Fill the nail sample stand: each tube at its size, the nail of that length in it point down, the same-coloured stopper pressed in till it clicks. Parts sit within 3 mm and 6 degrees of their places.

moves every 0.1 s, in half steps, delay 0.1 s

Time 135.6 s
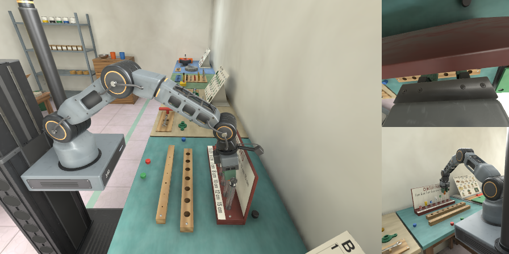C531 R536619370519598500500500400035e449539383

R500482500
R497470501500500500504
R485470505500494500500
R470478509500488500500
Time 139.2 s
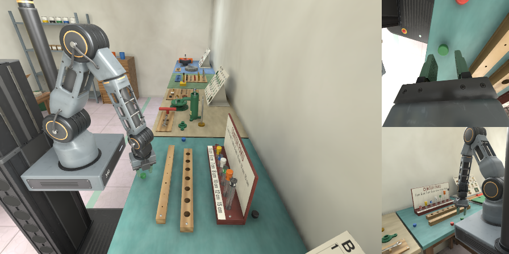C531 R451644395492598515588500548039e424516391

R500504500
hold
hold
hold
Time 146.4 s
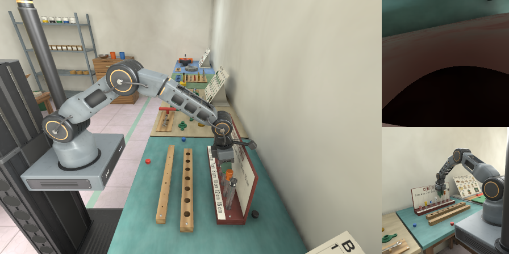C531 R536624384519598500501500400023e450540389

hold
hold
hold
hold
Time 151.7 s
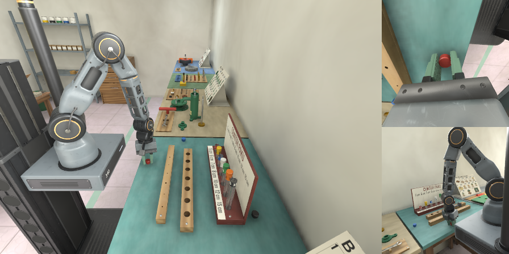C531 R449653421504598483403500474023e427522418

R520470504500492500500
R548462509500482500500
R576460514500472500500
R590464518500466500500
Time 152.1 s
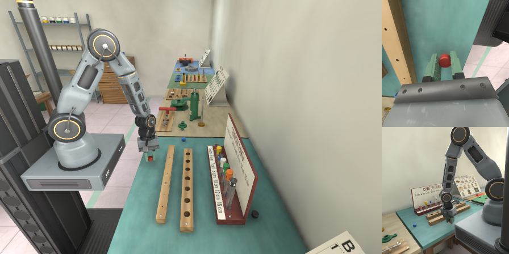C531 R452649421505599484405500470023e424519415

R589472515500464500500
R584478516500462500500
R580480516500462500500
R576482516501462498500
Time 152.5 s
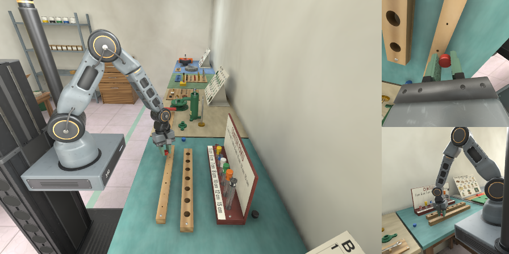C531 R473641426509599486417500444023e427520413

R574482514501462498500
R572482515498462499500
R571484517498462499500
R571484517500462500500
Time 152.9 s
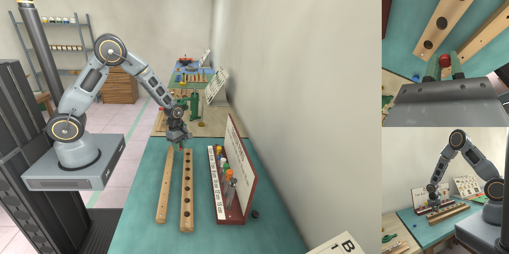C531 R489637429513599489437500423023e432523413

R572484515501462498500
R574484516501462498500
R575486518500464500500
R581486519500464500500
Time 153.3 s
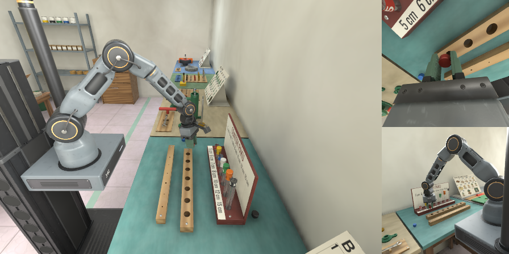C531 R505633433516598493461500408023e437528413

R586488518500462500500
R591492521501464498500
R593498521501466498500
R574508516501476498500
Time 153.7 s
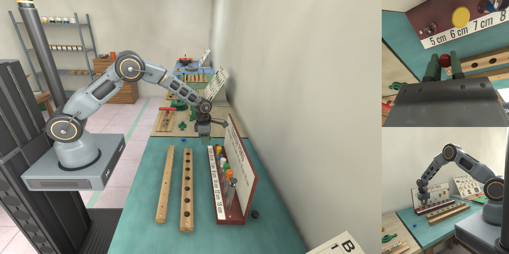C531 R523631437517599498488500401023e446538414

R548518509500486500500
R522516505
R507508503501498498500
R500502500
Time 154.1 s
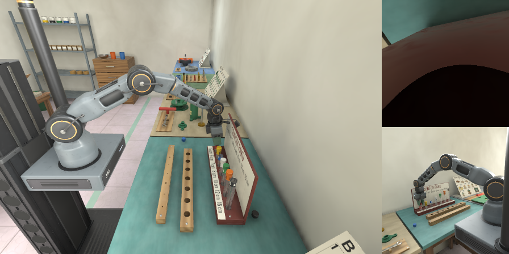C531 R535634439517599500500500400023e453549415

hold
hold
hold
R500502500
R500506500
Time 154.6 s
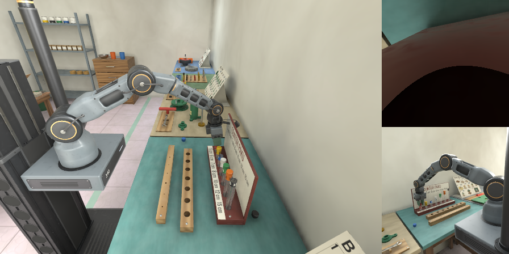C531 R535634439518598500501500400023e453549415

R500512500
R500516500
R500524500
R500528500
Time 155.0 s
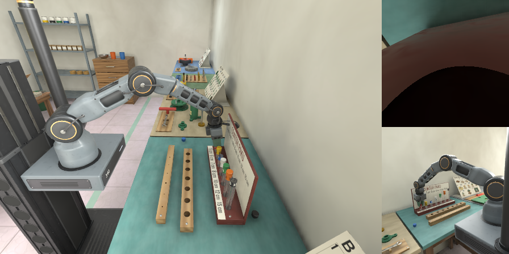C531 R535636439518598500501500400023e454550416

R498528499
R498528499
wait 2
R498514499499500502500
R500502500500500500512
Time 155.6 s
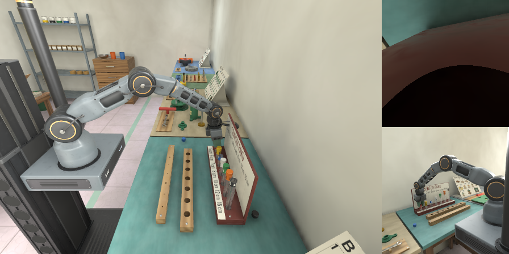C531 R535637440519598501501501400023e454551416

R500500500
hold
hold
hold
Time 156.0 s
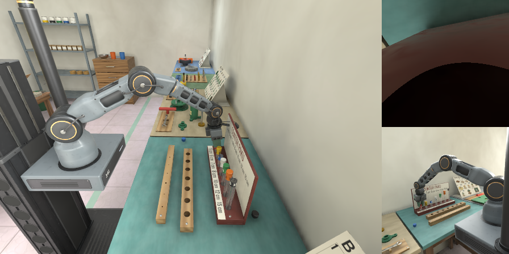C531 R535637440519598501501501400023e454550416

hold
R500496500
R500482500
R499468502500500500504
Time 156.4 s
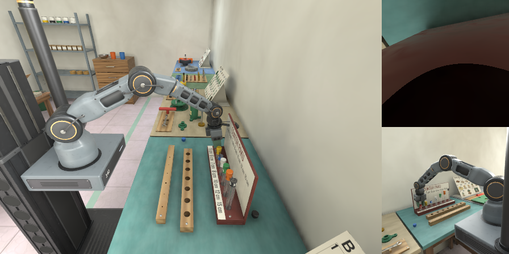C531 R535637440519598501501501400035e454550416

R487468510
R472478521
R447492539
R426504554499500502500
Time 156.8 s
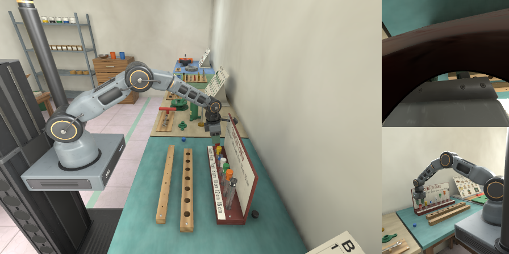C531 R532631442519598501501501400035e451545416

R415512564
R412518565
R414524562
R414530560
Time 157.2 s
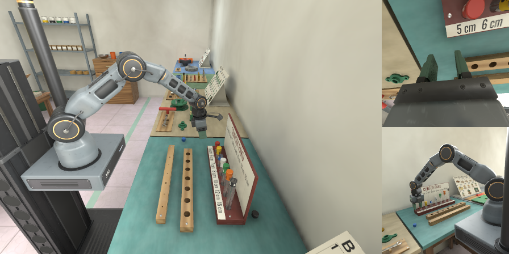C531 R515633455518598500501500400039e442537422

R415534558
R417538554501500503500
R435540542
R456538527499500502500
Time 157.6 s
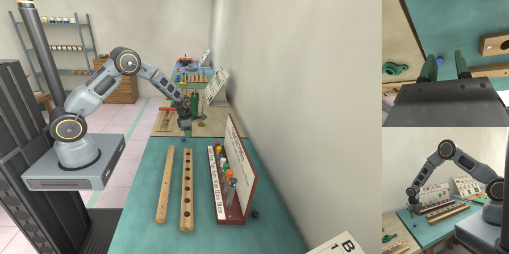C531 R496640467518598501501500400039e436535430

R479526513
R494512504
hold
hold
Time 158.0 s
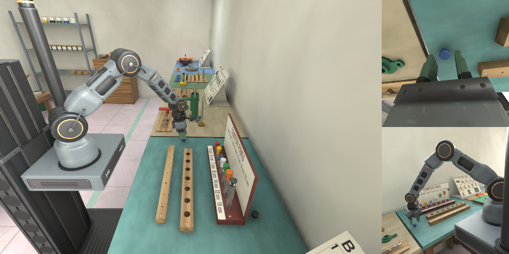C531 R490646471517598500500500400039e435537433

hold
R499514502
R498526504
R501532503
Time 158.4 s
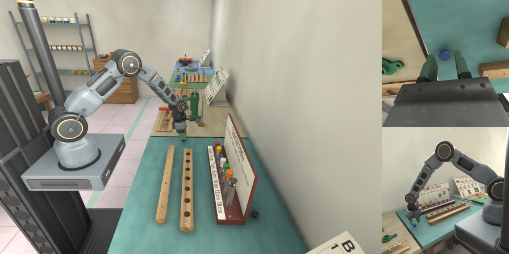C531 R490648471517599500500500400039e436538434

R502528501
R500516500
R500504500
hold
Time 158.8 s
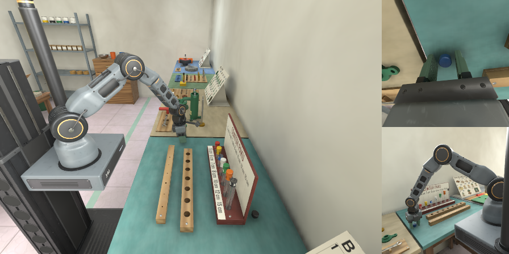C531 R490653472517599500501500400039e438541435

R500500500500500500461
hold
hold
hold
hold
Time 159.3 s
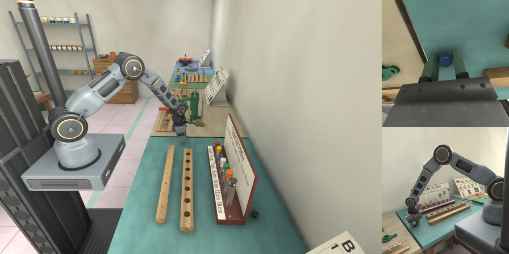C531 R490653472517599500501500400029e438541435

hold
hold
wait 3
R502488494
R508474486
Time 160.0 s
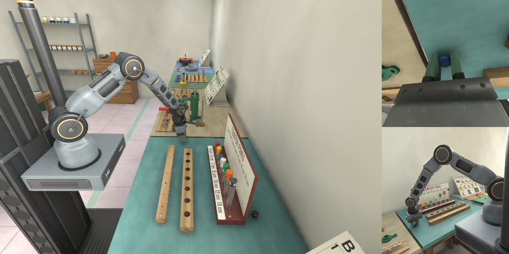C531 R490653472517599500501500400023e438541435

R523464466
R538460444
R551460430
R553464425
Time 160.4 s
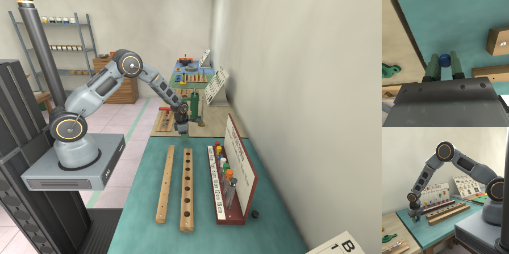C531 R495646465517599500501500400023e438537430

R554466423
R554466423
R554464423
R552464422500500500500
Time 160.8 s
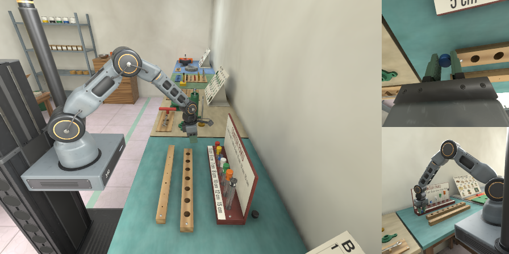C531 R507638448517599500501500400023e440534420

R552464422
R554466423
R558472422
R562478424
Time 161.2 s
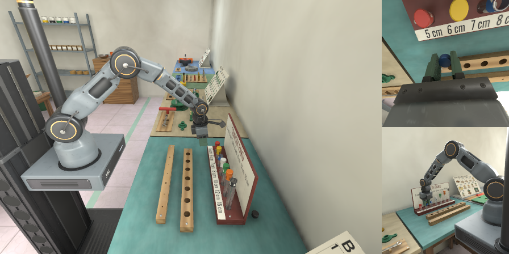C531 R518630431517599501501501400023e443533411

R562486428
R558492433
R544504451
R528512470
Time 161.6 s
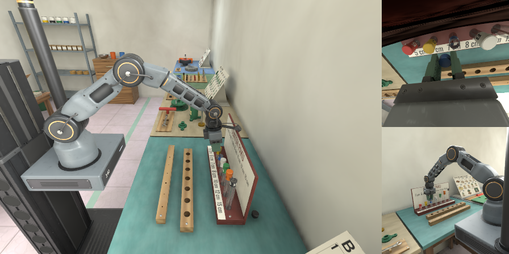C531 R532627415517599501501501400023e449538404

R512512488
R503508497
hold
hold
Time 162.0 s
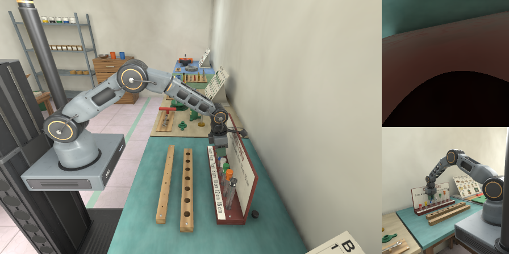C531 R535629411517599501501500400023e452542402

hold
R500502500
R500506500
R500512500
R500516500
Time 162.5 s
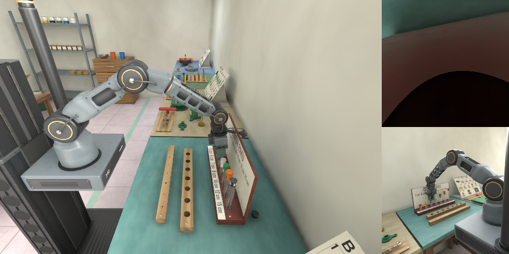C531 R535630411517599500501500400023e452542402

R500524500
R500528500
R498528499
R498528499
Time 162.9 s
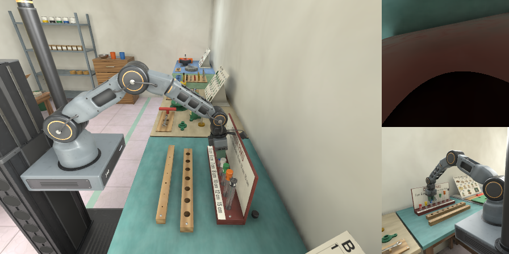C531 R536631411518598501501500400023e453543402

hold
hold
R498514499499500502500
R500502500500500500512
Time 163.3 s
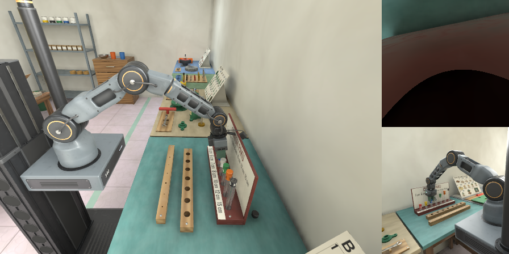C531 R536632412518598501501501400023e453543402

R503500499
hold
hold
hold
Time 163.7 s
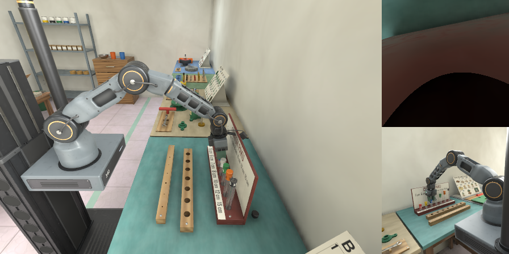C531 R536632411518598501501501400033e452543402

hold
R500496500
R500482500
R496466498500500500504
R486452488500510500500
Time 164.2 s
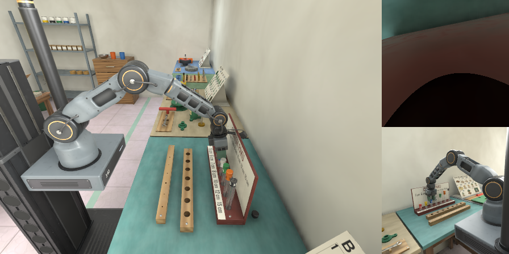C531 R536630411518598501501501400035e452542402

R473446476500520500500
R462450460501528498500
R457460452501534498500
R459468448498536499500
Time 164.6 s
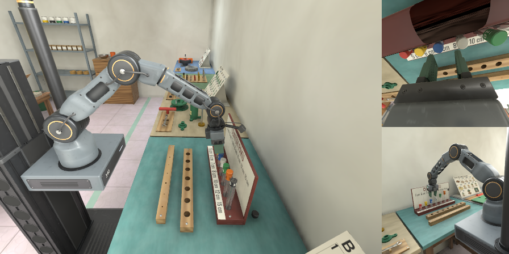C531 R532620408519598499491501400039e445533400

R462474450498536499500
R464478450498536499500
R466480451500536500500
R470480453500536500500
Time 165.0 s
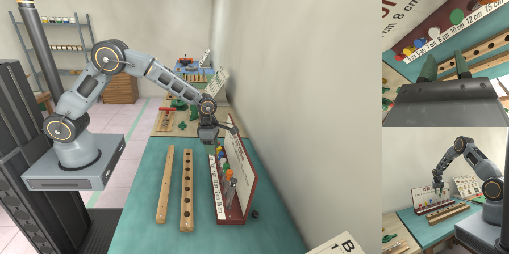C531 R522613395519598493461501408039e437525396

R472482454498536499500
R470484453498534499500
R469484455498534499500
R471484455498536499500
